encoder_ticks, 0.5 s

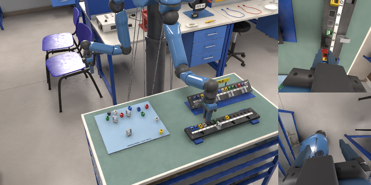R joints 44 -13 124 0 -111 -19, 271 -399 -7, 0 0 -100, -42 -91 0, 94. L joints 55 31 83 1 -110 88, 396 658 85, 5 6 -100, 61 79 8, 20. Torso joints 697. Base. Camera 1506 953 1148, -64 -45 -62, -56 83 -3
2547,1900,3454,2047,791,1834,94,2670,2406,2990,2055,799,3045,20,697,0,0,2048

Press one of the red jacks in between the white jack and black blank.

2547,1900,3454,2046,791,1834,94,2680,2456,2877,2051,811,3072,0,697,0,0,2048
